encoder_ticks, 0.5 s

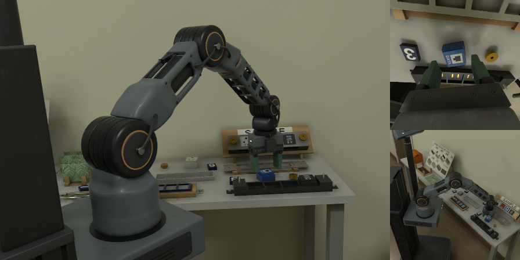R joints -5 49 81 0 49 125, 598 50 51, 0 0 -100, 87 -49 0, 64. Torso joints 490. Base. Camera -324 -649 458, 65 72 -24, 73 -68 -6
1986,2609,2972,2044,2610,3470,64,490,0,0,2048

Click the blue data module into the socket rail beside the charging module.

1979,2643,2949,2044,2599,3470,64,490,0,0,2048
